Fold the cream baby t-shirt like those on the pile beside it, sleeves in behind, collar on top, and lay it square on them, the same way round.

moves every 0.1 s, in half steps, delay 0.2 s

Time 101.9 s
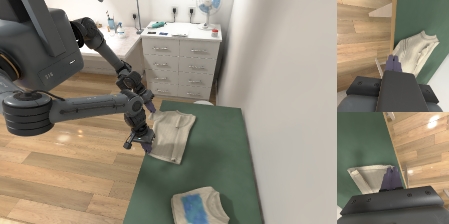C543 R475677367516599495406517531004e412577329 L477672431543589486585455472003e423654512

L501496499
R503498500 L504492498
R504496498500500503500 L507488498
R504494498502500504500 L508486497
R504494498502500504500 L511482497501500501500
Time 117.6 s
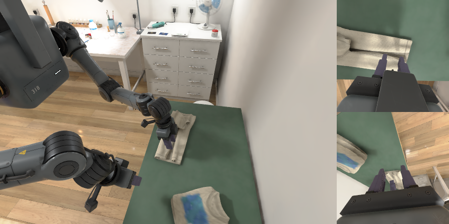C543 R468646318525592532408512537044e382568270 L501667367520598494469500405033e424634429

L491510475499500499500
L494506480
L496504490
hold
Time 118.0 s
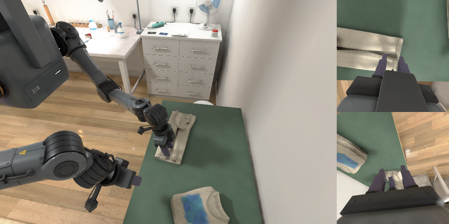C543 R468646318525592532408512537044e382568270 L498669361521597493469500405033e423633427

hold
L501504501
L503508500
L501512501501500501500
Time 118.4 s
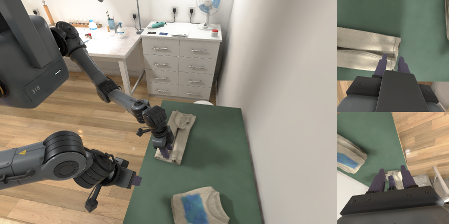C543 R468646318525592532408512537044e382568270 L498670360521597493469500405033e423633427

L501516501502500504503
L503520500502500504500
L503520500502500504500
L503522503
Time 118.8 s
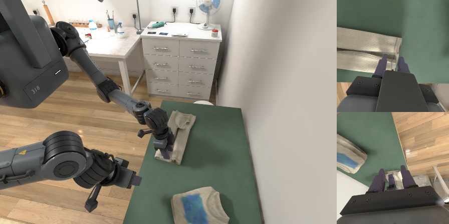C543 R468646318525592532408512537044e382568270 L499674360519598494469500405033e424632426

L503524503500500503500
L503522503502500504500
L503518500502500504500
L503514500
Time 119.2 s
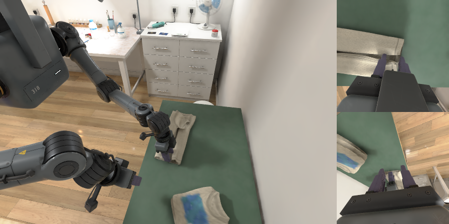C543 R468646318525592532408512537044e382568270 L499678360516599495469500405036e424630425

L501508501
L500508503
hold
hold
L499508501500500500495
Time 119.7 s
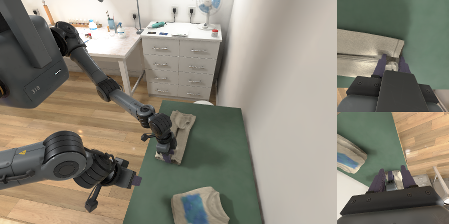C543 R468646318525592532408512537044e382568270 L500680360515599495469500405036e425629424

hold
L499508501500500500495
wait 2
L499508501499500501500
L499508501499500501496
hold
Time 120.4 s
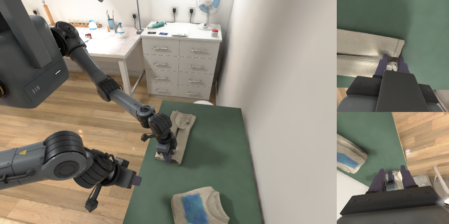C543 R468646318525592532408512537044e382568270 L500680360515599496469501405031e425629424

hold
hold
hold
hold
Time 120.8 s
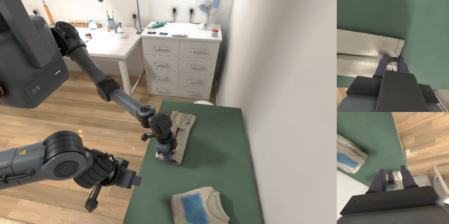C543 R468646318525592532408512537044e382568270 L500680360515599496469500405027e425629424

L497508500500500500495
hold
hold
hold
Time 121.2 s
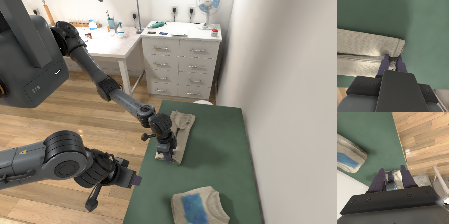C543 R468646318525592532408512537044e382568270 L500680360515599496469501405023e425629424

L497508500499500501496
hold
hold
hold
L497508500500500500495
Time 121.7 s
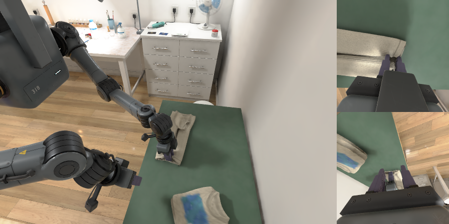C543 R468646318525592532408512537044e382568270 L500680360515599496469501405019e425629424

hold
hold
hold
L497508500499500501496
hold
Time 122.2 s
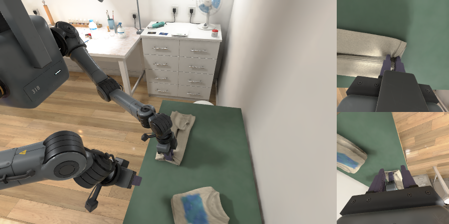C543 R468646318525592532408512537044e382568270 L500680360515599496469501405015e425629424

hold
hold
L496508499499500499496
hold
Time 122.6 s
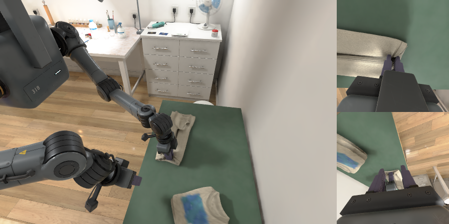C543 R468646318525592532408512537044e382568270 L500680361515599496468500405011e425629424

hold
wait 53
L496504502
L496500502
L499494501
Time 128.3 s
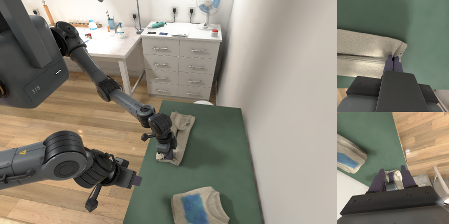C543 R468646318525592532408513537044e382568270 L500679360516599495468500405006e425629425

L500488503499500499495
L501482501
L500480503500500497500
L501480501
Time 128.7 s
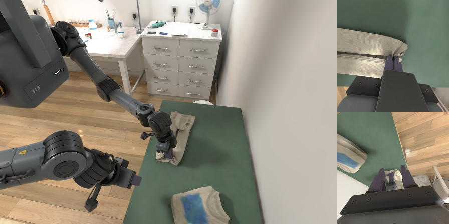C543 R468646318525592532408512537044e382568270 L500677361516599494468500405006e424630425

L501484501500498497500
R500500500 L500486500
L499490501
hold
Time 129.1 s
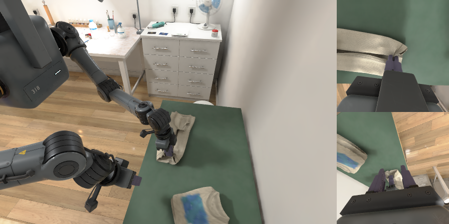C543 R468646318525592532408512537044e382568270 L500673361518598495469500405004e424631426

hold
hold
L500494503499500499500
L502486507497500497500
L503484511496500496500
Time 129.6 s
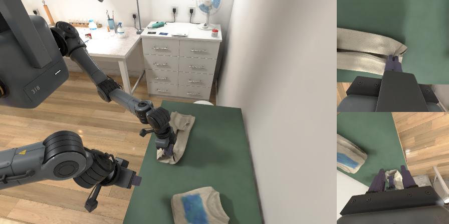C543 R468646318525592532408512537044e382568270 L500672361518598494469500405004e424631426

L503482511497500494500
L503480514497500494500
L503478514497500494500
L505478515497500494500
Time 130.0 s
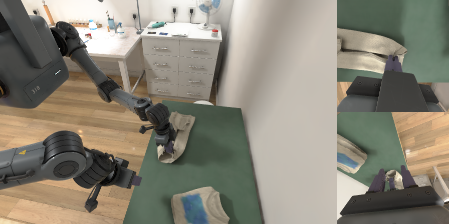C543 R468646318525592532408512537044e382568270 L500668364522597492469499405004e423634429

L506476517496500493500
L506476520494500494500
R501500501501500499503 L505476521494500494500
R507502510501494496500 L505476521493500493500
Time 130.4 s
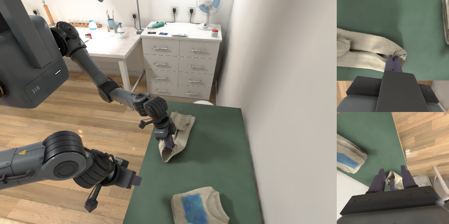C543 R468646318525592532408512537044e382568270 L502663367526596489469497405004e422637432

R512502520503486491506 L506476522490500496500
R515504525504482490500 L508476524489498497500
R516506526505480489500e510502504 L508474524487498496500
R519506529505478489500e514502505 L508476524487498496500
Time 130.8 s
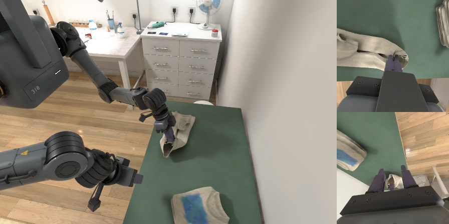C543 R470646321527590535406516531050e383569270 L503658372530594482469492405004e420640434

R518504528505480489500e513500507 L508478524489500497500
R512502517504488493500e507504504 L505486515493500499500
R504500504500496497503
R500500500500500500505
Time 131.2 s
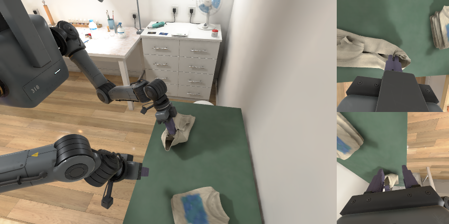C543 R473648327528586542404523517050e386569272 L504653377532591474469484406004e418642435

R506502511501492496500 L503494508496500499500
R515504525504482490500 L508484521490500496500
R515504525504484490500 L508486521491500497500
hold
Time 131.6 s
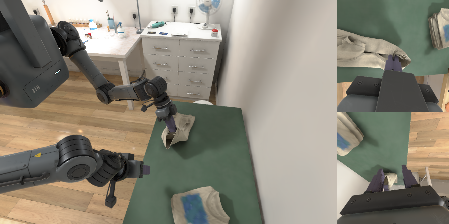C543 R475648328528585544404525512055e387570272 L505651379533590472469482407004e416643435

hold
Le507498507
hold
R500502503500500500504 L500498503499498499500
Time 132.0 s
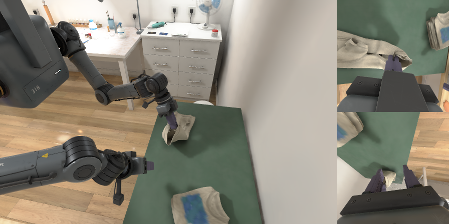C543 R476648331529584547404528508055e388570272 L506650381533589470469480407004e417643435

R507504515503490494500 L505494513494498497500e501500501
R516506529505480489500 L506488522489500497500
R515504522504484490500 L505490518
R506500508 L503496508e507496501
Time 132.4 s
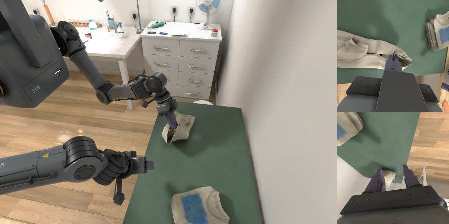C543 R477649333529582549405531503055e389571273 L506649382535588467469477408004e416643435

R500500500 Le513492501
hold
R504502507501494499503 L502498507497498500500e506496500
R512506525504484493500 L506492520492498500500
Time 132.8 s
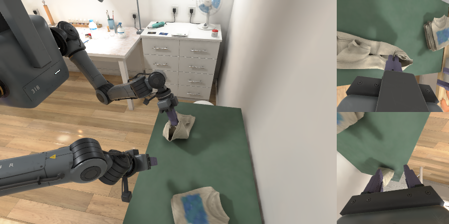C543 R479649335529581552406534499059e390571274 L507648384535587465469475408004e417642435

R515506531505480489500 L508490524489498500500
R510502518
Le508496500
R503500503501496499504 L501498501
